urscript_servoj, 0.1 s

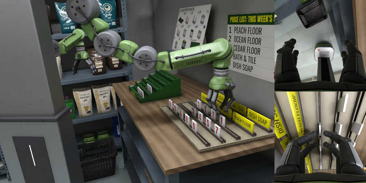R joints 87 30 21 47 137 123 -64, 108 -744 96, 0 0 -100, -40 92 0, 17, tips 18 -17 147, 18 16 147, -18 16 147, -18 -17 146. L joints -10 34 31 40 48 -132 148, 639 102 167, 0 0 -100, 0 -100 0, 126, tips 18 74 147, 18 -74 147, -18 -74 147, -18 74 147. Torso joints 790. Base. Camera -852 -596 503, 93 20 -31, 18 -98 -9
servoj([1.5234, 0.5305, 0.3740, 0.8281, 2.3952, 2.1537, -1.1129]) # right
rq_move(220) # right
set_thumb([0.018, -0.017, 0.147]) # right
set_index([0.018, 0.016, 0.147]) # right
set_middle([-0.018, 0.016, 0.147]) # right
set_ring([-0.018, -0.017, 0.146]) # right
servoj([-0.1664, 0.5870, 0.5451, 0.6946, 0.8449, -2.3063, 2.5820]) # left
rq_move(0) # left
set_thumb([0.018, 0.074, 0.147]) # left
set_index([0.018, -0.074, 0.147]) # left
set_middle([-0.018, -0.074, 0.147]) # left
set_ring([-0.018, 0.074, 0.147]) # left
set_torso([0.790])
set_base([0.000, 0.000, 0.0000])

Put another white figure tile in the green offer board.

servoj([1.5231, 0.5192, 0.3665, 0.8436, 2.4108, 2.1312, -1.0901]) # right
set_thumb([0.018, -0.017, 0.146]) # right
set_index([0.018, 0.017, 0.146]) # right
set_middle([-0.018, 0.016, 0.146]) # right
set_base([0.000, 0.000, 0.0001])
